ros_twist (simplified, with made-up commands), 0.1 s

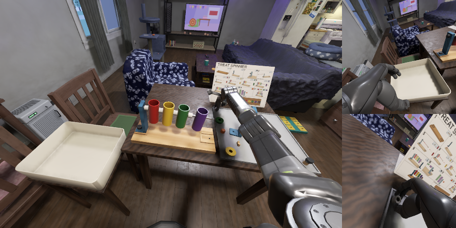R 632 -610 27, -1 0 -100, 78 -63 -1, 16, tips 15 32 124, 24 64 125, 7 62 125, -10 41 58, -21 40 53. L 505 409 277, -8 -34 -94, -97 25 0, 68, tips 15 -5 124, 24 -88 125, 6 -88 126, -10 -40 66, -21 -39 60. Base. Head -21 37. Camera 122 -32 579, 68 -29 -67, -36 -93 4

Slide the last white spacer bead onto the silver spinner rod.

right_twist: {linear: {x: -0.013, y: 0.019, z: 0.130}, angular: {x: 0.16, y: -0.06, z: -0.09}}
right_gripper: {position: 0.001}
right_thumb: {thumb_x: 0.000, thumb_y: 0.000, thumb_z: 0.000}
right_index: {index_x: 0.000, index_y: 0.000, index_z: 0.000}
right_middle: {middle_x: 0.000, middle_y: 0.000, middle_z: 0.000}
right_ring: {ring_x: 0.000, ring_y: 0.000, ring_z: 0.000}
right_little: {little_x: 0.000, little_y: 0.000, little_z: 0.000}
left_twist: {linear: {x: 0.000, y: 0.000, z: 0.000}, angular: {x: 0.00, y: 0.00, z: 0.00}}
left_gripper: {position: 0.069}
left_thumb: {thumb_x: 0.000, thumb_y: 0.000, thumb_z: 0.000}
left_index: {index_x: 0.000, index_y: 0.000, index_z: 0.000}
left_middle: {middle_x: 0.000, middle_y: 0.000, middle_z: 0.000}
left_ring: {ring_x: 0.000, ring_y: 0.000, ring_z: 0.000}
left_little: {little_x: 0.000, little_y: 0.000, little_z: 0.000}
cmd_vel: {linear: {x: 0.000, y: 0.000}, angular: {z: 0.00}}
head: {pan: 0.00, tilt: 0.00}
